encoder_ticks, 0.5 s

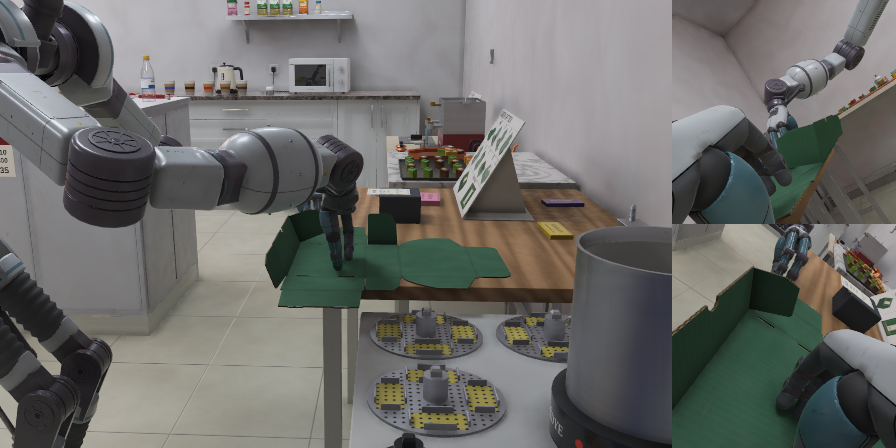R joints 91 38 -76 92 91 -55 -42, 735 -38 74, 6 1 -100, 8 100 2, 44, tips 21 27 153, 30 91 155, 6 91 155. L joints 40 49 -19 86 135 -67 -92, 646 286 64, 16 -70 -69, -16 67 -72, 43, tips 21 -26 153, 30 -90 155, 6 -90 154. Torso joints 427. Base. Camera 798 -1400 492, -5 97 -25, 100 5 -1
3083,2484,1189,3093,3078,1417,1567,44,21,27,153,30,91,155,6,91,155,2506,2608,1836,3028,3586,1281,999,43,21,-26,153,30,-90,155,6,-90,154,427,0,0,2048

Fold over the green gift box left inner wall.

3082,2484,1189,3093,3078,1417,1566,50,21,22,154,30,91,155,6,92,155,2532,2604,1816,3048,3575,1308,1028,44,21,-26,153,30,-89,154,6,-90,155,427,0,0,2048
